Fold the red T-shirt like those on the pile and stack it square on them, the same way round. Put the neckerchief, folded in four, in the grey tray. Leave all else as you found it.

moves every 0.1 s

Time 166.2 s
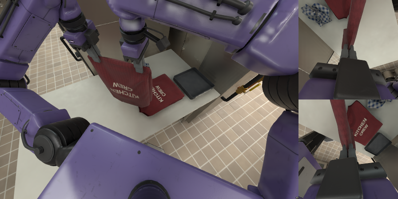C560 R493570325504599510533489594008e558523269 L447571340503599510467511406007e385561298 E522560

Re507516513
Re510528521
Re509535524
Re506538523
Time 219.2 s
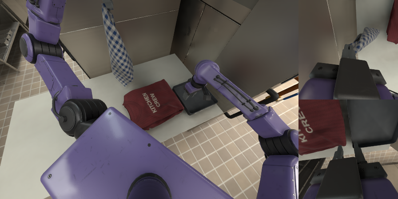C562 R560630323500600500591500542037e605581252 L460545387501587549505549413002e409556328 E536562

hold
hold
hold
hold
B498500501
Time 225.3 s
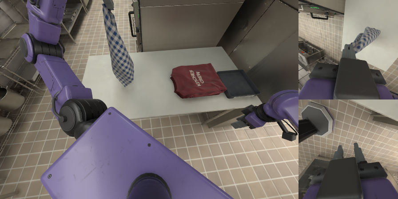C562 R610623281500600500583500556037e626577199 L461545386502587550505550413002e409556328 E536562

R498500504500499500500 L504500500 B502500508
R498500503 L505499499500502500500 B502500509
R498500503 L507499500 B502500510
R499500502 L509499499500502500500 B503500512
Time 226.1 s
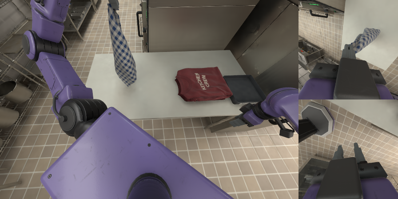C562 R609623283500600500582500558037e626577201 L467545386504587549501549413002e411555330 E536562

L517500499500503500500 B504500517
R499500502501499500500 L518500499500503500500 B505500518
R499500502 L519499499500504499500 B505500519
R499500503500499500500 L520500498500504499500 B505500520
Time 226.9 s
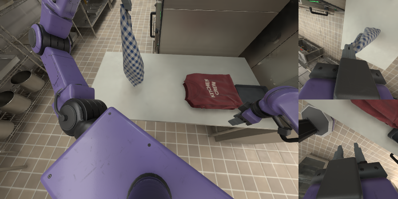C562 R608623285500600500581500559037e626577202 L481545385509587549492550414002e417552333 E536562

L526499496500505500500 B506500524
R499500501 L526500496500505500500e515498508 B506500524
R500500501 L527500495500506499500 B506500525
R499500502 L528500495500506499500 B506500526
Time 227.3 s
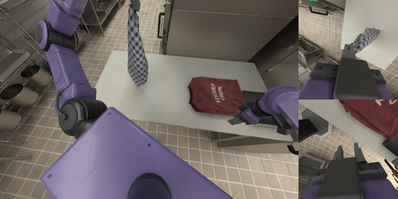C562 R608623285500600500581500559037e626577204 L489545384511587548487550414002e422551335 E536562

L528499494500506499500 B506500526
L528500494500506500500 B506500526
L529500493500506500500 B506500527
R500500500 L530500492500506500500 B506500527
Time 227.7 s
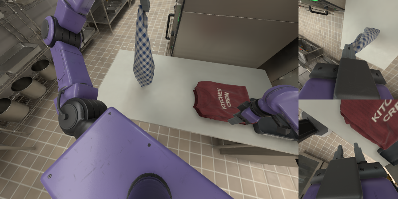C562 R608623286500600500581500559037e626577203 L500545381516587547481549415002e428549338 E536562

R500500501 L530500492500506500500e519498507 B507500527
L529500491500506500500 B507500526
L530500491500506500500 B506500527
R500500500500499500500 L530500490500506500500 B506500527
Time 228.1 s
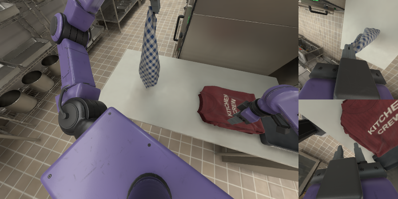C562 R608623286500600500581500559037e626578204 L509545379518587546475549417002e434548340 E536562

L529499489500506499500 B506500527
L528499488501506499500 B506500526
L529500489500506500500 B506500526
R500500499 L529500488500506500500e521499504 B506500525
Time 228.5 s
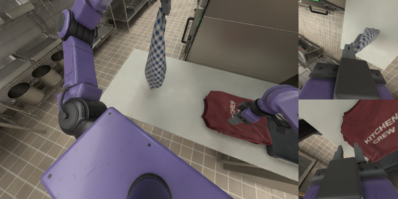C562 R608623286500600500580500560037e626578203 L521545374522587544468549419002e441547341 E536562

R500500499500501500500 L528500489500506500500 B506500525
R501500499 L527500488500506499500 B506500524
L526499487500506499500 B506500524
R500500498 L526500487500506500500 B506500523
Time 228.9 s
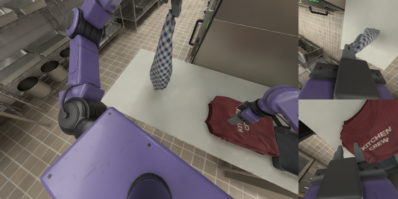C562 R608623286500600500581500559037e626577203 L530545370526587542463549421002e448546342 E536562

R500500498 L525500487500506500500 B505500522
R501500498 L524500487501506500500e519500501 B505500521
R501500498 L523499487500505500500 B505500521
R501499498 L522500487500505500500 B505500520
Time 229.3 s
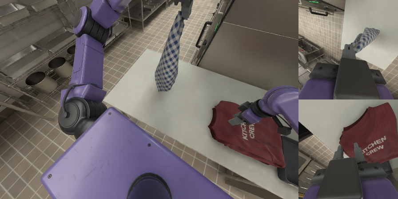C562 R608623285500600500581500559037e626577203 L539545366528587541457549424002e454545342 E536562

R501500498500501500500 L521499488500505499500 B504500519
R501500498 L520500488500505499500 B504500518
R501500497 L519499488500505499500 B504500517
R501500497 L518499488500504500500e516500499 B504500515
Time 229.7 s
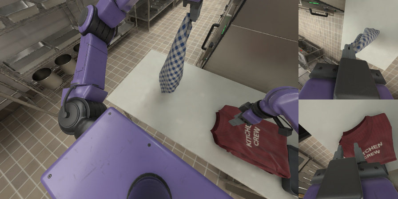C562 R609623284500600500581500558037e626577202 L546545362531587539453549427002e459544342 E536562

R501500497 L518500489500504500500 B503500514
R501500497500501500500 L517500489500503500500 B503500513
L515500490501503500500 B503500512
R501499498 L512500491501503500500 B503500511
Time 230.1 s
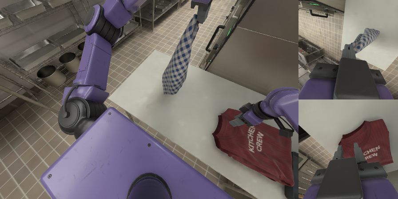C562 R609623283500600500582500558037e626577201 L551545358532587538450550429002e464544341 E536562

R502500498 L511500492500503500500 B502500510
R502500497500501500500 L511500493500503500500 B502500508
R502500496e500502495 L510500493500503500500 B502500506
R501500496e500502495 L509499493 B502500505
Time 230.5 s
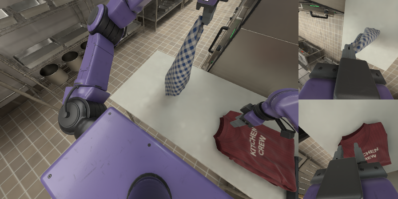C562 R610622282500600500582500557037e627577201 L555545356533587537448550431002e466543340 E536562

R502500496e500502496 L508500495 B501500505
R501499497500501500500e500501496 L506499496500501499500
R501499497 L504500497
R501499497 L504499497500501500500
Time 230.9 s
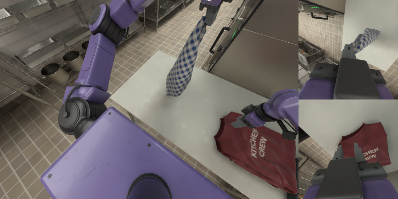C562 R610622281500600500583500556037e627577200 L557545354534587536447550432002e468543340 E536562

R501501497 L503500498500501500500
R501501497 L503500498
hold
L500500500
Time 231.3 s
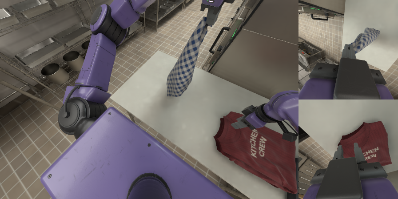C562 R610623280500600500583500556037e626577199 L558545354535587536446550432002e469543340 E536562

R500499500
hold
hold
hold
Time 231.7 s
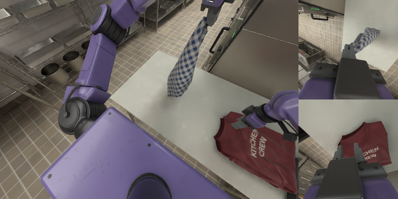C562 R611623280500600500583500556037e627577199 L558545354535587536446550432002e469543340 E536562

hold
E495498
E474489
E443476
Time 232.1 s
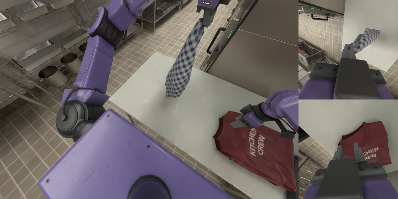C561 R608623285500600500580500560037e628578204 L552545356533587538449550430002e464544338 E533561

E414463
E402458
E411462
E440474
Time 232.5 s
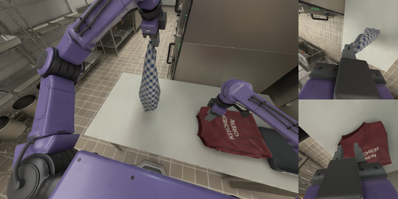C552 R582626318500600500553500585037e630581249 L504548363517587547478550416002e428547314 E512552

hold
hold
hold
hold
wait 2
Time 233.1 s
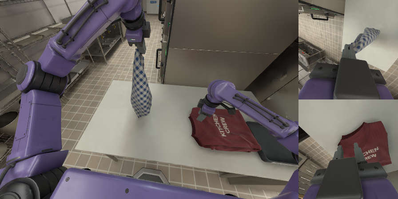C550 R575626323500600500547500588037e628581258 L494549363514587548485550415002e422547308 E508550

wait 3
L507500505500503502500
L515501511500506505500
L525503517501510509500
L530505519501512511500
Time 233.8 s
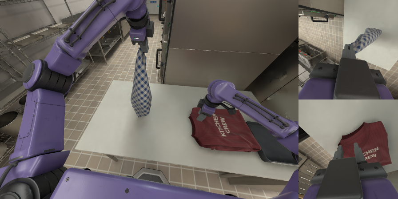C550 R576626323500600500547500588037e628581258 L497549365513587547479549415002e428547310 E508550

L529508518502514512500
L524509513501514512500e534505505
L515512507500514511500
L507514501499514510500
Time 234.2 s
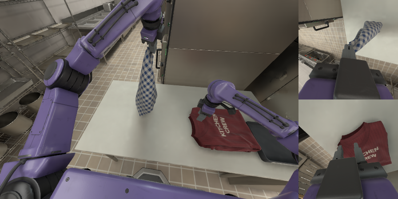C550 R575627323500600500547500588037e628581258 L507553371507589546457544421002e440548311 E508550

L500520494497513508500
L497525487496513507500
L495530482494512506500
L495533479494513506500e484517504
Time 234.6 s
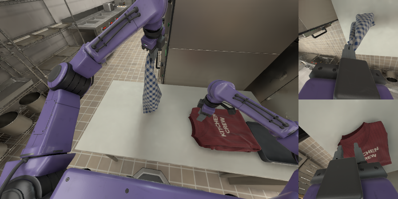C550 R575627323500600500547500588037e628581258 L507559368506590542443538427002e438551312 E508550

L494532478494512506500e486517504
L494532479494511506500e486517503
L493529480494508504500e484512501
L491527482495504503500e483512500
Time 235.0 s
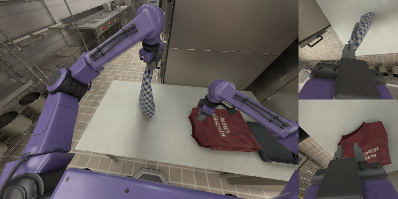C550 R575626323500600500547500588037e628581258 L505570361505593535431529434002e432557313 E508550

L488525483495502501500e483512500
L485524484496501501500
L483524484496501501500
L481523484496500501500
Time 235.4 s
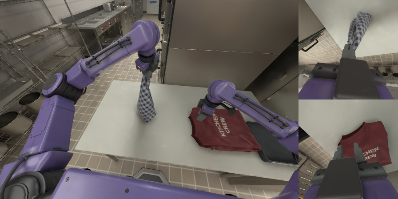C550 R575626323500600500547500588037e628581258 L500580355504595530428524434002e425561313 E508550

L480523484495500501500
L478523484495501501500
L477522485496501501500e475514493
L476522485496501501500e475514492
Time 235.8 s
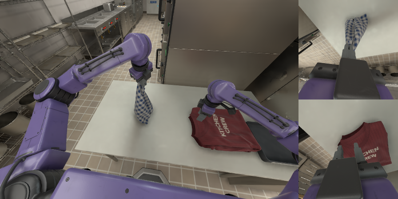C550 R575626323500600500547500588037e628581258 L493588349504597525428520434002e416565311 E508550

L475521485496501501500e475516491
L475521485496501501500
L475521484496501501500
L476522484496500501500
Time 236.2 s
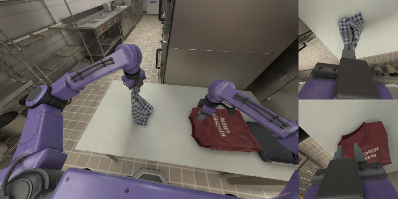C550 R575626323500600500547500588037e628581258 L485596344503598521427517434002e408570308 E508550

L477522484496500501500
L478521484496500501500
L478521484496499501500
L479520484496499501500
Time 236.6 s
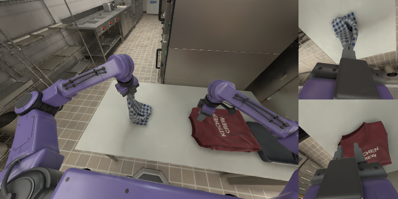C550 R575626323500600500547500588037e628581258 L477603339502599517427513433002e400574303 E508550

L478521484496499501500
L479520484496499500500e480511483
L478521484496498500500e480512482
L478520484496498500500
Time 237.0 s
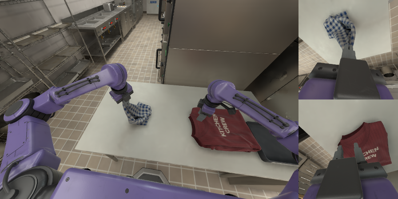C550 R575627323500600500547500588037e628581258 L470610334502599513428511431002e392577297 E508550

L478520484497498501500
L478520483497498501500
L478520483496498501500
L478520483
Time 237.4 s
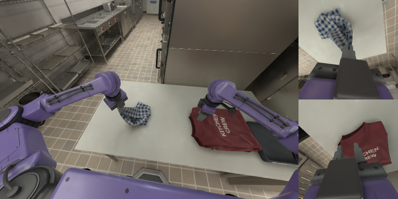C550 R575626323500600500547500588037e628581258 L462617327501600509430507429002e386579290 E508550

L478519483496499500500
L477519483497499500500
L477519483496498500500
L477519484496498501500
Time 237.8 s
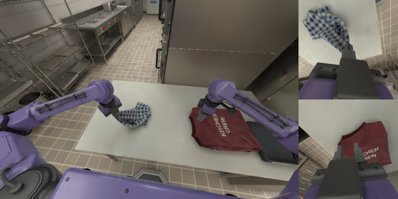C550 R575626323500600500547500588037e628581258 L454624322501600505431504428002e379579280 E508550

L479517485496498501500
L481516486497499501500
L484512488498499500500
L488510491498499500500
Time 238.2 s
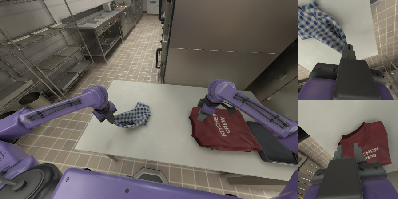C550 R575626323500600500547500588037e628581258 L448629317500600501432501427002e375578273 E508550

L493505495
hold
L499500499
hold
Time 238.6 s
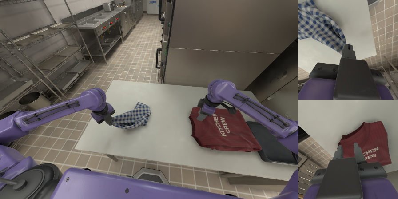C550 R575626323500600500547500588037e628581258 L445631316500600500433500426002e374577271 E508550

hold
L500500500
R498500500
R489503502500498500500
R477506505500496500500
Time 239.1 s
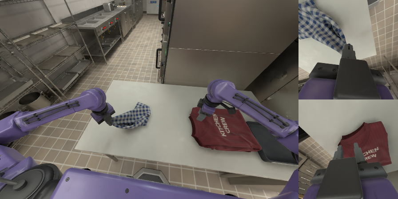C550 R575626323500600500547500588037e628581259 L445631315500600500433500426002e374577270 E508550

R462510509500492500500
R450513512500490500500e477509534
R443515513500489500500e470513538
R441515513500489500500e466514538
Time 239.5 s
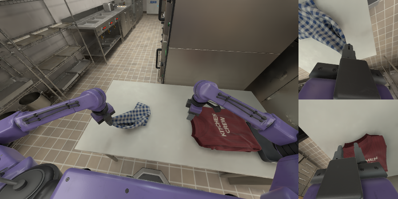C550 R560631326500600500537500593037e620584270 L445631315500600500433500426002e374577270 E508550

R441514512501489500500e463514536
R441514512501489500500e460512535
R441513512501490501500e458511532
R440513512500492501500e455510530
